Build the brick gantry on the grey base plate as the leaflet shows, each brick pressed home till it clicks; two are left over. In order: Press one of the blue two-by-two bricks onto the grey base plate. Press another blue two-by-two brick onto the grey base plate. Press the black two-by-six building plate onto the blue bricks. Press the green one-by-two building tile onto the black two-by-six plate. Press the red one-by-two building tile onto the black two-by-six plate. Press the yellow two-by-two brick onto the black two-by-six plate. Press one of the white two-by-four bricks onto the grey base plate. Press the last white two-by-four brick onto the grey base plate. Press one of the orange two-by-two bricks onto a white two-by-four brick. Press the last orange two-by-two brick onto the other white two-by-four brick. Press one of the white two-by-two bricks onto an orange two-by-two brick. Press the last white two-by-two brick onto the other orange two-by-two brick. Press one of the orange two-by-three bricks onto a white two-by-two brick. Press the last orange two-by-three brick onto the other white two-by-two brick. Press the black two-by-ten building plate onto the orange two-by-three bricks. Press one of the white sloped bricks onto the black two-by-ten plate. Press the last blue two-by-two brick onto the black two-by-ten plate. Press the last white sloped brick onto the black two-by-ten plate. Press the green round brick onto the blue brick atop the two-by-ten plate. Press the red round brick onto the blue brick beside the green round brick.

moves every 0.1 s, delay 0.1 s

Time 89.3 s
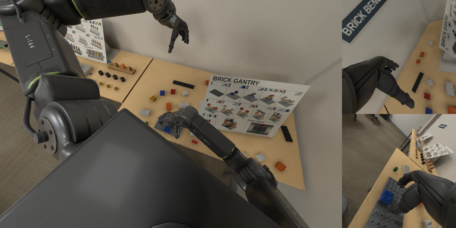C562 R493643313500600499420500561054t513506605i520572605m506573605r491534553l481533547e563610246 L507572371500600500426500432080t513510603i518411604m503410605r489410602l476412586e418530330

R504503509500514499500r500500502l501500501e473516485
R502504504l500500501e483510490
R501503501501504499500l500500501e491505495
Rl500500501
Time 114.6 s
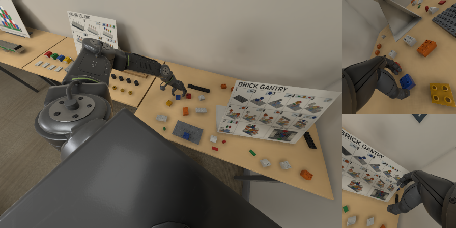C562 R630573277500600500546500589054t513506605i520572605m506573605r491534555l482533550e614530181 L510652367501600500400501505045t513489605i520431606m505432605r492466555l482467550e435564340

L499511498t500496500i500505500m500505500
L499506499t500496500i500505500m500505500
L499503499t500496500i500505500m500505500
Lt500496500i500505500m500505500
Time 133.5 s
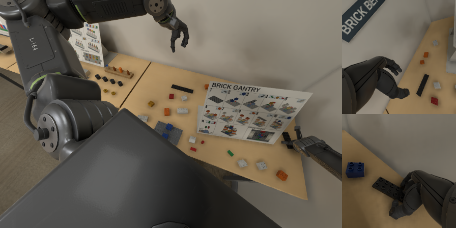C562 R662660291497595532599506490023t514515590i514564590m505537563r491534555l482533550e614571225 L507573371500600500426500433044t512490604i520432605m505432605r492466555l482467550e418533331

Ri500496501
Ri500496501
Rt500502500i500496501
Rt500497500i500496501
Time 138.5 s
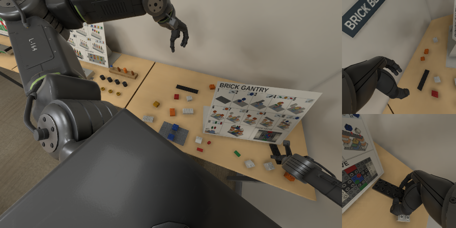C562 R627646270496595532599507490016t513519591i514558591m505537556r492535549l482534545e615560198 L506573371500600500426500433044t512490604i520432605m505432605r492466555l482467550e414533331

B467553500
B464556500
R499499500 B462559500
B462559500
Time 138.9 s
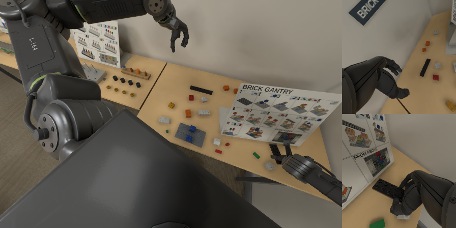C562 R627646270496595532599507490016t513519591i514558591m505537556r492535549l482534545e618560197 L507573371500600500426500433044t512490604i520432605m505432605r492466555l482467550e417533331

B463558500
B465556500
B467552500
B470547500
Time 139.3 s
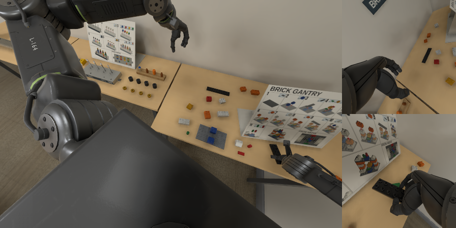C562 R628646270496595532599507490016t513519591i514558591m505537556r492535549l482534545e616560198 L507573371500600500426500433044t512490604i520432605m505432605r492466555l482467550e416533332

B474540500
B479533499
B485524500
B490516500
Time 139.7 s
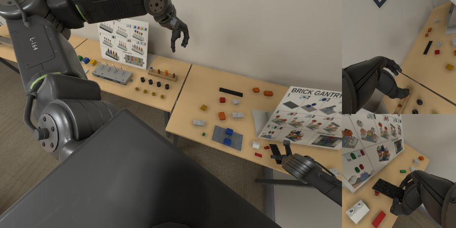C562 R628646270497595532599507490016t513519591i514558591m505537556r492535549l482534545e620560198 L507573371500600500426500433044t512490604i520432605m505432605r492466555l482467550e420533331

hold
hold
hold
hold
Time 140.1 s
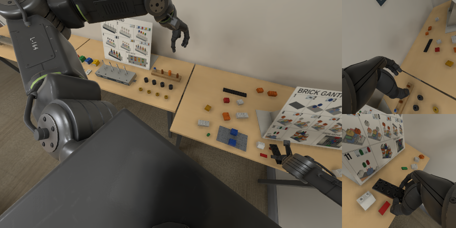C562 R627646270496595532599507490016t513519591i514558591m505537556r492535549l482534545e619560198 L507573371500600500426500433044t512490604i520432605m505432605r492466555l482467550e418533331

hold
hold
hold
hold
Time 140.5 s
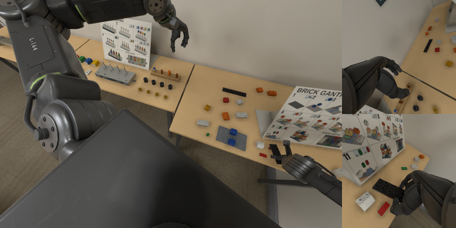C562 R627646270496595532599507490016t513519591i514558591m505537556r492535549l482534545e619560198 L507573371500600500426500433044t512490604i520432605m505432605r492466555l482467550e418533331

hold
R499495500500495500500
R496489502500489500500
R492486505501479500500
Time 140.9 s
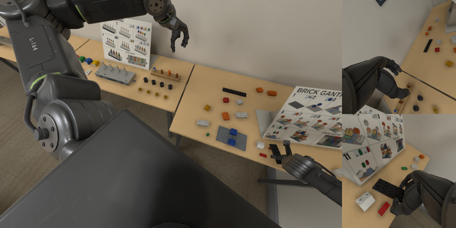C562 R627645270495595531599507493016t513519591i514558591m505537556r492535549l482534545e619559196 L507573371500600500426500433044t512490604i520432605m505432605r492466555l482467550e418533331

R487487508501471501500
R484490512501465501500
R482492514501462501500t500503498i501496499e500490493
R480494515501461500500t500504498m500501499e500493496
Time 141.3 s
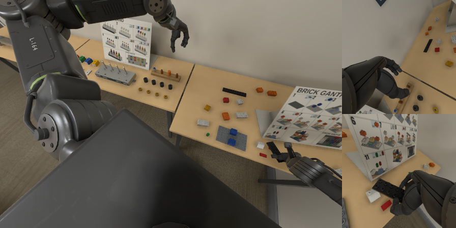C562 R622641274483595528595508529016t513519591i514558591m505537556r492535549l482534545e619557192 L507573371500600500426500433044t512490604i520432605m505432605r492466555l482467550e418533331

R480494515501460501500i501495499r500500499l500501499e500495498
R479495515501460501500t500505498i501494498m500501498r500501498e501495502
R479496516501460501500i501493498e502494509
R479497516501460501500t501506497i501493497m500500498l500500499e503493516
